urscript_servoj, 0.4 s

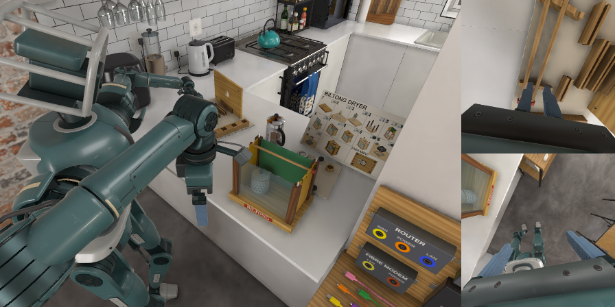R joints 149 46 -118 109 -48 96 -125, 357 -207 439, 0 0 -100, 0 -100 0, 110. L joints 111 107 -128 79 -95 59 -79, 267 693 72, 17 11 -98, 80 56 20, 21. Torso joints 488. Base. Camera 402 -603 899, 3 76 -65, 100 -4 0
servoj([2.6089, 0.8092, -2.0595, 1.9030, -0.8403, 1.6705, -2.1871]) # right
rq_move(0) # right
servoj([1.9339, 1.8651, -2.2390, 1.3838, -1.6543, 1.0372, -1.3850]) # left
rq_move(206) # left
set_torso([0.488])
set_base([0.000, 0.000, 0.0000])

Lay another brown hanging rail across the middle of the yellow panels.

servoj([2.6089, 0.8092, -2.0596, 1.9040, -0.8404, 1.6703, -2.1862]) # right
servoj([1.9334, 1.8615, -2.2538, 1.3488, -1.6234, 1.0183, -1.4786]) # left
set_base([0.000, 0.000, 0.0001])
